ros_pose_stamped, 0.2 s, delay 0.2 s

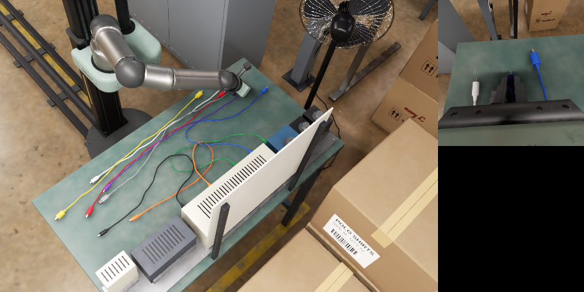R 507 337 919, -1 67 -74, 100 2 0, 11. Camera 1180 -584 2336, -33 39 -86, 68 73 7
pose: {position: {x: 0.5065, y: 0.3375, z: 0.9188}, orientation: {x: -0.653, y: -0.668, z: -0.253, w: 0.254}}
gripper: {position: 0.0114}

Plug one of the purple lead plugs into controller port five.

pose: {position: {x: 0.5078, y: 0.3380, z: 0.9358}, orientation: {x: -0.653, y: -0.667, z: -0.253, w: 0.254}}
gripper: {position: 0.0003}
